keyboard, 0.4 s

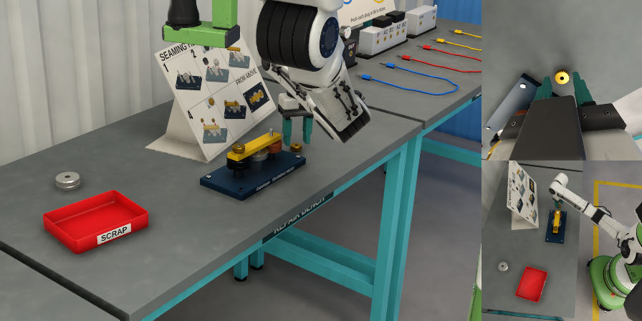R 158 763 1735, 0 100 0, 97 0 25, 43. Base. Camera 797, 1 43 90, 100 -1 0

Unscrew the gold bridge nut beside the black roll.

> a10 r70 s13 e37 z3
